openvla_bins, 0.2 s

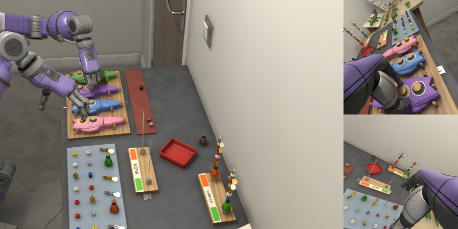R -289 -15 1207, -6 76 65, 100 9 -2, 96, tips 15 -12 123, 21 106 124, 4 106 125, -13 107 122. L -312 -112 1699, -6 76 65, -44 -60 67, 15, tips 15 -26 124, 15 -68 125, 6 -43 74, -10 -40 66. Base. Camera 1088, 6 -76 -65

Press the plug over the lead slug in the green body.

128 128 128 128 128 128 255 128 128 128 128 128 128 128 128 128 128 128 128 129 128 128 128 127 127 40 128 128 128 128 128 128 128 128 128 128 128 128 128 128 128
